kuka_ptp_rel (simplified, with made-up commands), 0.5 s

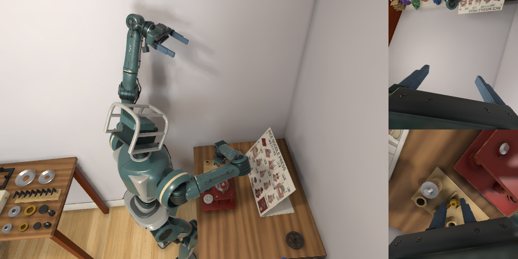R joints 92 22 -122 93 -90 59 147, 449 -96 824, 1 0 -100, -97 -24 -1, 32. L joints 165 -12 128 22 113 106 156, 346 18 1670, 33 -86 -39, 91 40 -10, 110. Torso joints 414. Base. Camera -203 -772 2212, 39 55 -73, 74 -66 -10

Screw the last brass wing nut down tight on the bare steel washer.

R: PTP_REL {A1 10.52, A2 5.47, A3 4.46, A4 7.59, A5 7.47, A6 8.26, A7 -16.53}
R: GRIP(0.2)
L: PTP_REL {A1 0.14, A2 -0.25, A3 -0.02, A4 0.56, A5 -0.02, A6 0.09, A7 -0.28}
